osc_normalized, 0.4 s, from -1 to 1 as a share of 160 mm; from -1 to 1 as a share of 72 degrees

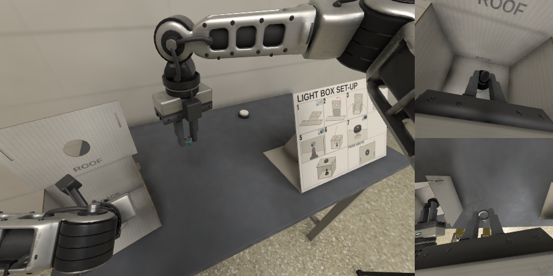R 433 -69 207, 0 0 -100, 29 -96 0, 22. L 388 143 73, 67 20 -72, 29 -96 0, 22. Base. Head -17 40. Camera 122 -25 467, 73 -22 -64, -29 -96 0

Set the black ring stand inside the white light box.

[0.000, 0.000, 0.000, 0.000, 0.000, 0.000, 1.00, -0.019, 0.022, -0.073, 0.000, 0.000, 0.000, 0.77, 0.000, 0.000, 0.000, 0.000, 0.000]
